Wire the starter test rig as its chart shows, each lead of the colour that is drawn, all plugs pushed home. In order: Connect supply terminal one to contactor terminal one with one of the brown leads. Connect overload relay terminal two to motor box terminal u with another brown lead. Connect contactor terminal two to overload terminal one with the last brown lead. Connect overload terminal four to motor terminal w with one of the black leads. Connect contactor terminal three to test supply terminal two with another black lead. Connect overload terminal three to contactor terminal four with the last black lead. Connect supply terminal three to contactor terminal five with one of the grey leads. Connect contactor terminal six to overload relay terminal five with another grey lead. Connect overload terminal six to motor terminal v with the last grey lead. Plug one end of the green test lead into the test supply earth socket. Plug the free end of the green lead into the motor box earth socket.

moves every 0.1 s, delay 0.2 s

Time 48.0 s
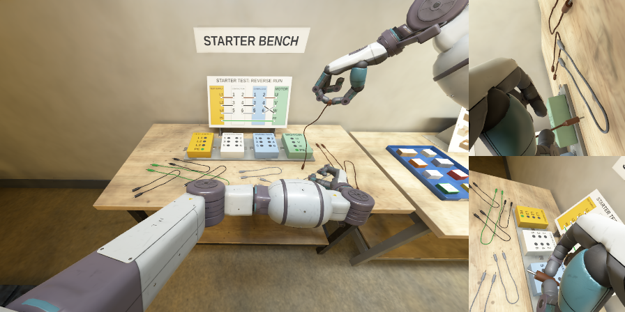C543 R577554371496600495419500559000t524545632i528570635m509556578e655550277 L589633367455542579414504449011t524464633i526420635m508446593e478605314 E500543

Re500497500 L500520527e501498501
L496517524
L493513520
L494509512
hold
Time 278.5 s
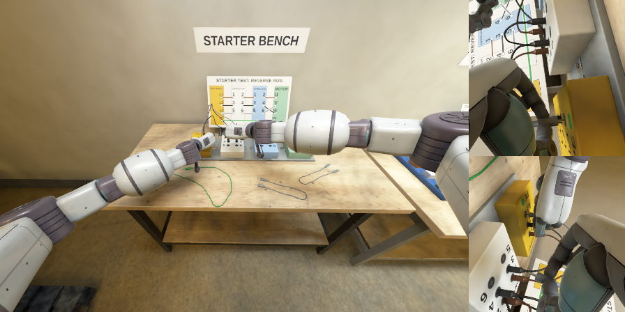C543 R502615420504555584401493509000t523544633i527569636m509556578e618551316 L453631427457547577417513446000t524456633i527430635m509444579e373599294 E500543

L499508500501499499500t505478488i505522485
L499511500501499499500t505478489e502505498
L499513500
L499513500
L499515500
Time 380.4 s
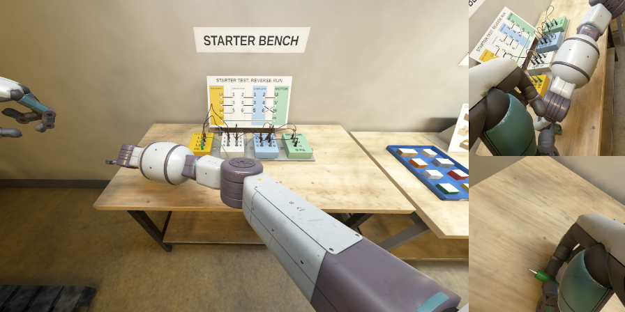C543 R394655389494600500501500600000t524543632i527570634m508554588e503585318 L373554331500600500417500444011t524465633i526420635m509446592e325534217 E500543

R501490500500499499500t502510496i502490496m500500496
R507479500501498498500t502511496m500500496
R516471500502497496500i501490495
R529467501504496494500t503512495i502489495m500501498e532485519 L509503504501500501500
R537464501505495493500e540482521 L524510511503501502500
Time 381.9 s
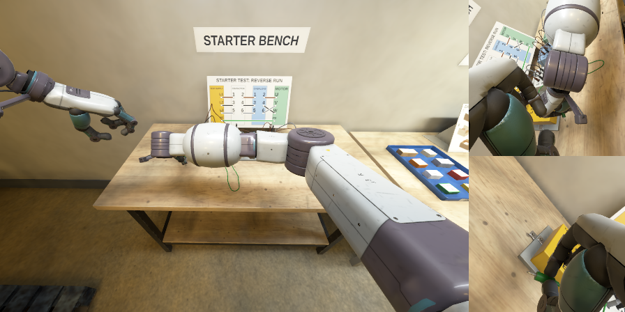C543 R441631389519596518478486597000t523545632i528569635m508556578e553571333 L409569349493598518413503450011t524465633i526420635m509446592e328545242 E500543

R558495501504494491500e550485496 L552521524508503502500
R558494501505494491500e550484493 L551521524508503502500
R558494501505494491500e550484490 L551521523508503502500
R558493501505494491500e550483488 L552520523508503503500
R558495500504494491500e550484486 L552522523508503503500
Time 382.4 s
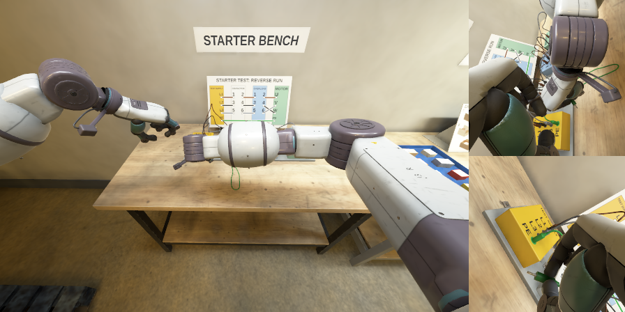C543 R474627390531590531463481591000t523545632i528569635m508556578e579563331 L438580363490594532411506455011t524465633i526420635m509446592e336556265 E500543

R558494501504494492500e550484483 L551521524508503503500
R558493502504494492500e550484480 L551521525508503503500
R558494501505494492500e549485477 L551521524508503503500
R558494500505494491500e548486474 L551522524508503503500
R558494500505494491500e547486471 L551521524508503503500
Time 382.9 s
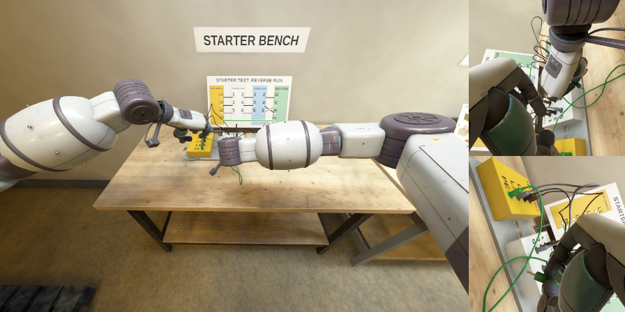C543 R504623390540581542451480585000t523545632i528569635m508556578e605555323 L464590375487589544408507461011t524465633i526420635m509446592e351567287 E500543

R558493501505494492500e546486469 L551521524508503503500
R558495501505494492500e545488466 L550523524508503503500
R558495501505494492500t504511496e545490463 L550524524508503503500
R558493503505493492500e541490461 L550521524509503502500
R558497505505494491500e539492461 L549524522508503502500
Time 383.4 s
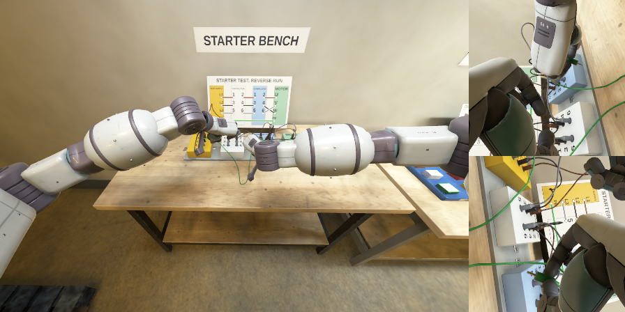C543 R530620391545572553440481577000t523545632i528569635m508556578e629549308 L487600386486583555406507466011t524465633i526420635m509446592e371579304 E500543

R558497510505494491500e535493461 L545524521508503503500
R557497515505494492500e530495463 L538525519507503503500
R556500519505493492500e525497467 L532526516506502502500
R554501522505493492500e521497471 L527526514505502502500
R553502525505493492500e517501474 L524525513505502502500
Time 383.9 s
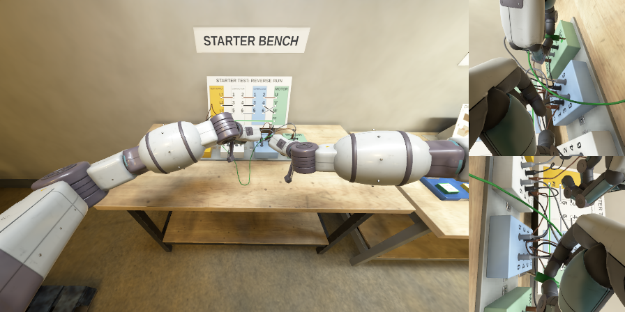C543 R562617395549558565428485568000t523544633i528569635m508556578e647545289 L513612399486573567404506473011t524465633i526420635m509446592e392588314 E500543

R547503527506494492500e511502482 L517517510
R537510528505494493500 L509511504502501500500
R523514528504495493500
R511516528504496494500
R503515521503497496500
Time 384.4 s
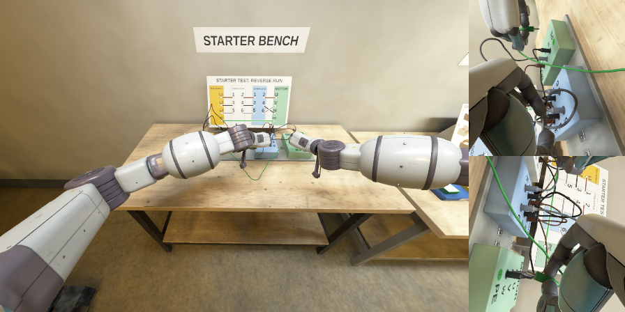C543 R587618408548545575419490558000t523544633i528569635m508556578e654545278 L524621404486569571403506475011t524465633i526420635m509446592e402594316 E500543

hold
R500502502
hold
hold
hold
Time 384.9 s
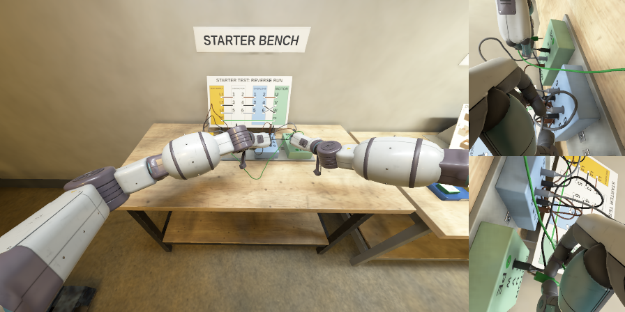C543 R591623416547539579416493554000t523544633i528569635m508556578e652549281 L524622404486568572403506476011t524465633i526420635m509446592e402594316 E500543

Rt505512495
hold
R499499500
hold
hold
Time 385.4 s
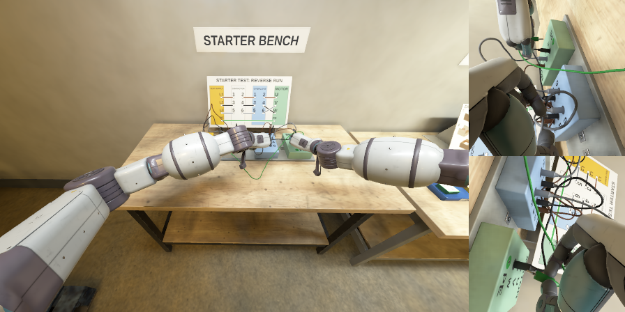C543 R591623416547539579416493554000t524544633i528569635m508556578e652549281 L524622404486568572403506476011t524465633i526420635m509446592e402594316 E500543

hold
R499505500503499497500
R497510499505499494500
R496513499507499492500e495511506
R496511500507499493500
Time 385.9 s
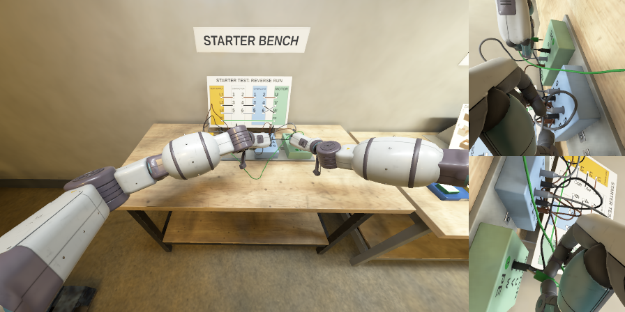C543 R590623416547537580416493553000t525544633i528569635m508556578e652550282 L524622405486568572403506476011t524465633i526420635m509446592e402594316 E500543

R497510499505499495500
R499509499
R500508500
R500508500
R499505498
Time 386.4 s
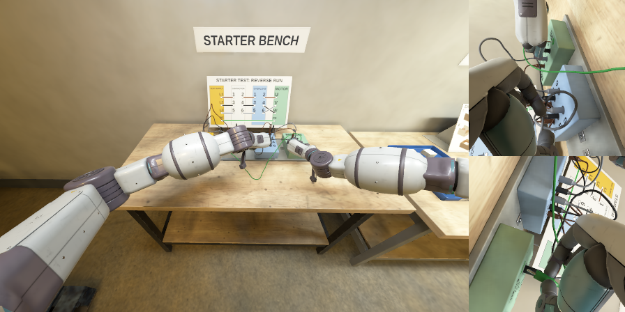C543 R589628416549526583414497552000t525544633i528569635m508556578e650555284 L524622404486568572403506476011t524465633i526420635m509446592e402594316 E500543

R498503497
R498502496
R497502496
hold
hold
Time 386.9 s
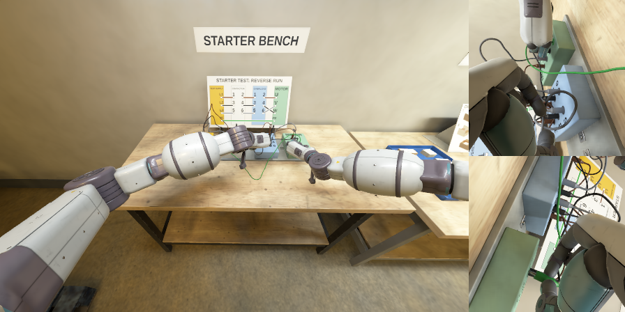C543 R588630415549526583414497552000t525544633i528569635m508556578e649556284 L524622405486568572403506476011t524465633i526420635m509446592e402594316 E500543

hold
R500503499500500501500t504517491i503483489m500500501
R500506499501501503500t505522488i505479486
R501508499502501504500t505522488i504479485
R500509499503501505500t505523488i505478485
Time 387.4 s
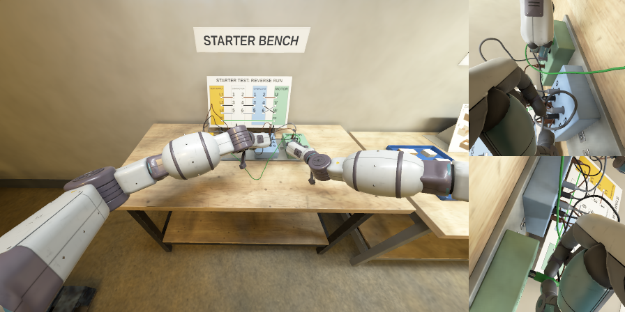C543 R588631414549526583414497552000t525545633i528569635m508556578e649557284 L524622404486568572403506476011t524465633i526420635m509446592e402594316 E500543

R501511499503501505500i505478485m500500499
R501512500502502505500e497509502
R501513500502501504500e497507503
R501514500501501502500e497507502
R501514500t505523487
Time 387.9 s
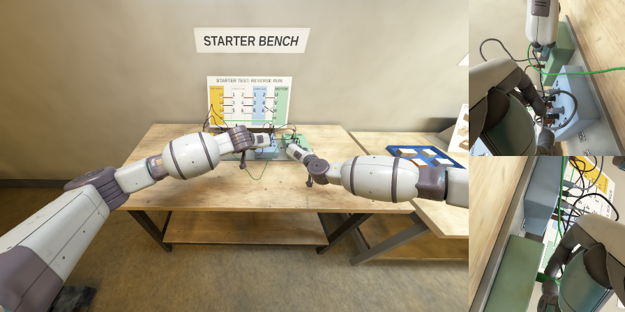C543 R588633414549526583416488553000t523545633i527569635m508556578e649561284 L524622405486568572403506476011t524465633i526420635m509446592e402594317 E500543

hold
R501513501
hold
hold
R501507501 L496489492
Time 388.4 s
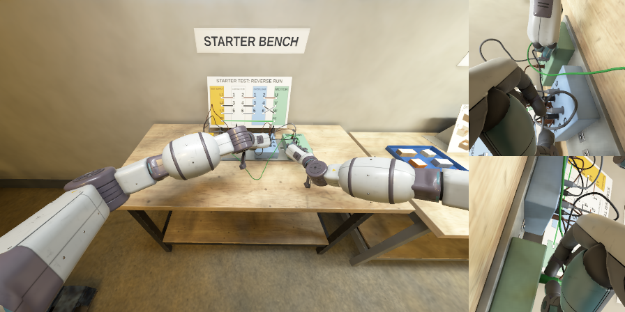C543 R588635415549525583417485554000t519546632i527569635m508556578e649562284 L524622405486568572403506476011t524465633i526420635m509446592e403594317 E500543

R501504501t507517491i504482489 L492478481
R501501500500500500500t502506497i501494497 L488469470
R501500500t500499500i500500501 L485470464
R501500501i500501500 L484473459e476490492
R501500501 L483479458e477492491
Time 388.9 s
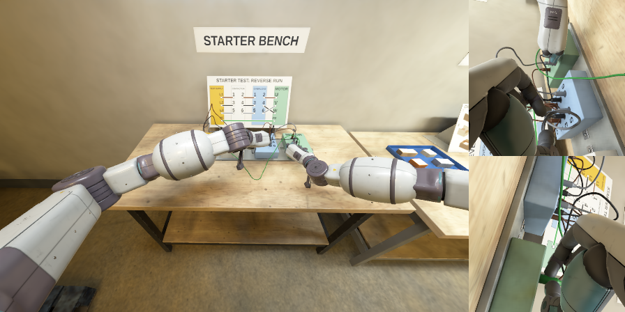C543 R588634414549526583417485554000t519546632i527569635m508556578e649562283 L521614397486568572403506476011t524465633i526420635m509446592e398592315 E500543

R501499501t500500499i500501499 L485483462e481494491
R500499500t500497500i500503500 L487485468e485495493
R499495498t502492501i499508500m500499504 L489484473e488493495
R497493494t504489502i498511499m500498509 L490487476e490494496
R494482487t504494501i499506500m500498509 L494490485e494495498
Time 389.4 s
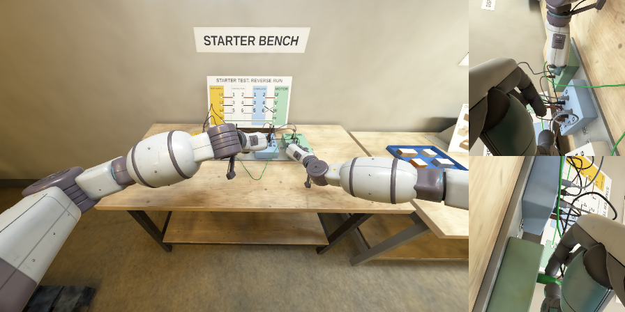C543 R588634414549525583417485554001t519543632i527572635m508556578e649562283 L513603378487568572403506476011t524465633i526420635m509446592e387589311 E500543

R491473480t503499500m500500508
R496464472m500500506e516480480
R504461467499500499500t501501500
R513462461m500500502
R518466456
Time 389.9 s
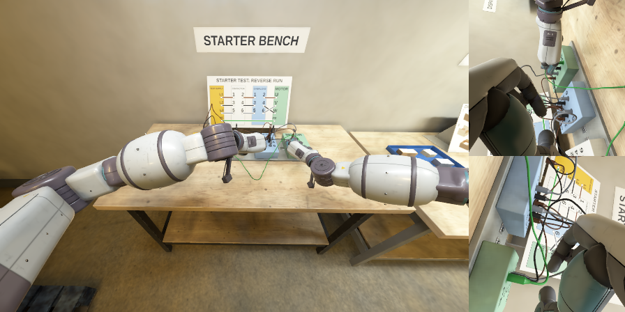C543 R585621404549526583417485554012t524535633i526581635m508554591e653556278 L511599371486568572403506476011t524465633i526420635m509446592e384587309 E500543

R522473453
R522479453
R521483458
R518484464
R515484469
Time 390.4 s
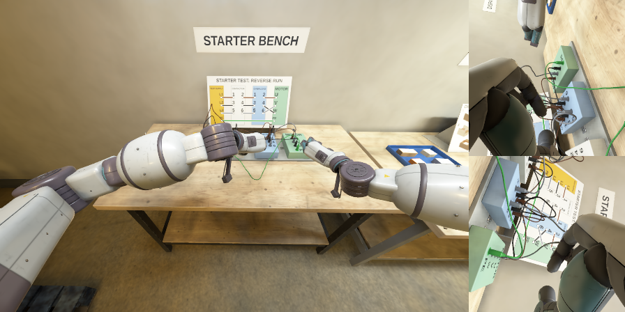C543 R593607384549526583417486554012t524535634i526581635m508554592e665549254 L511599371486568572403506476011t524465633i526420635m509446592e384587310 E500543

R512485473
R508490483
hold
hold
hold
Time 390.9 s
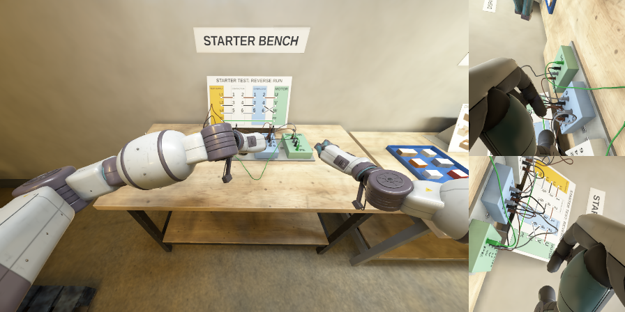C543 R600600369549526583417486554012t524535634i526581635m508554592e670546234 L511599371486568572403506476011t524465633i526420635m509446592e384587310 E500543

hold
hold
R501500499 L500499499
hold
hold
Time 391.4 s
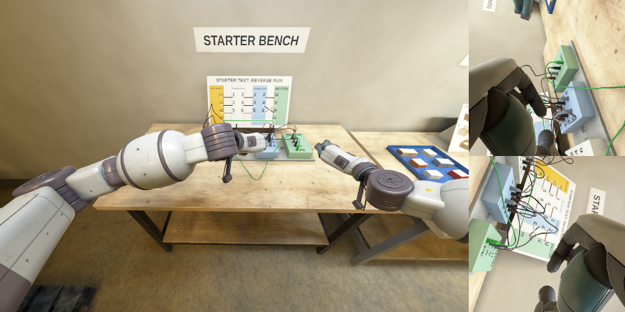C543 R600600369549526583417486554012t524535634i526581635m508554592e670546234 L511599371486568572403506476011t524465633i526420635m509446592e384587310 E500543

hold
L500500500
hold
hold
hold
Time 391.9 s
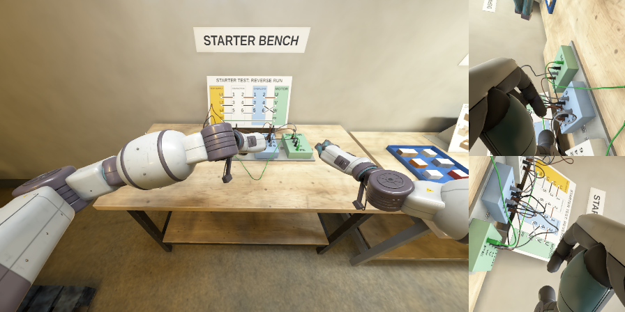C543 R600600369549526583417486554012t524535634i526581635m508554592e670546233 L511599371486568572403506476011t524465633i526420635m509446592e384587310 E500543

hold
hold
hold
